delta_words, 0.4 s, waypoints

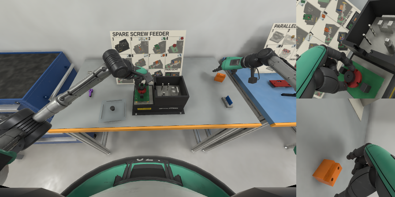R 477 445 538, 32 82 47, -91 12 40, 63, tips 15 -7 124, 15 100 126, 6 43 74, -10 40 66, -21 39 59. L -33 384 356, 0 100 2, -48 1 -88, 4, tips -2 -33 125, 31 -60 125, 6 -44 73, -10 -42 64, -21 -40 58. Base. Head 0 52. Camera 1414, 0 80 59, 100 0 0

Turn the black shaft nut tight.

R right 0t500500500i500499500m500500500r500500500l500500500 L up 1 tipaway 0 open 12t519507499i484492500m500500500r500500499l500500500 B500500500
